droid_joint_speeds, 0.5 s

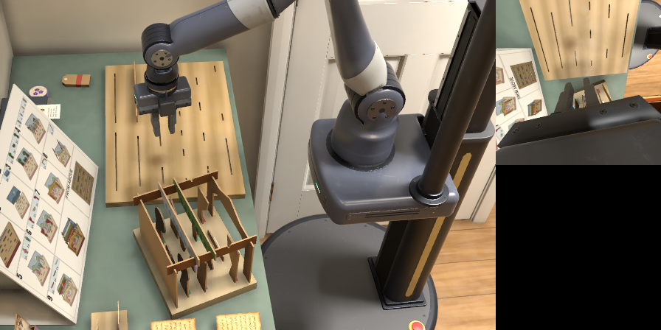R joints -1 32 82 0 66 -99, 523 12 190, 0 1 -100, -98 -18 0, 22. Torso joints 498. Base. Camera 561 1104 1283, -14 -66 -74, -99 14 6

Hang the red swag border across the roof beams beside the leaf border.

[0.47, 0.22, -0.22, 0.00, 0.00, -0.30, 0.80, 0.000, 0.000, 0.000, 0.000]
